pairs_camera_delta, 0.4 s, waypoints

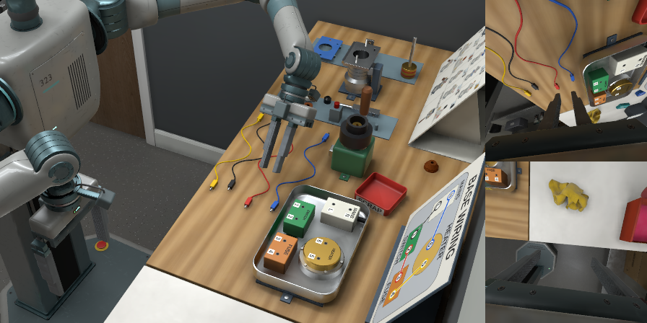R -299 183 1241, 0 73 69, -46 61 -64, 128. L 70 10 1657, -29 95 14, 80 32 -50, 27. Base. Camera 1245, 0 -73 -69

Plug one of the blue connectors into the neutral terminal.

R: position x=+0 y=+0 z=+0 | L: position x=+16 y=+47 z=+20 rotation rx=-3.8 ry=-18.8 rz=-5.7 | base forward=+0 left=+0 turn_left=+0.0
